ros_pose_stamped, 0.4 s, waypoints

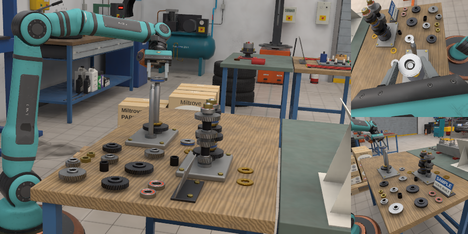R 508 296 252, 18 -68 -71, -97 -25 0, 57. Base. Camera 983 -1557 536, -20 95 -23, 97 22 5
pose: {position: {x: 0.5082, y: 0.2961, z: 0.2519}, orientation: {x: 0.732, y: -0.564, z: 0.304, w: 0.234}}
gripper: {position: 0.0575}
base: {forward: 0.0000, left: 0.0000, turn_left: 0.000}

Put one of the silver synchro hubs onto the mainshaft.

pose: {position: {x: 0.5085, y: 0.2967, z: 0.1435}, orientation: {x: 0.732, y: -0.564, z: 0.304, w: 0.234}}
gripper: {position: 0.0461}
base: {forward: 0.0001, left: 0.0000, turn_left: 0.000}
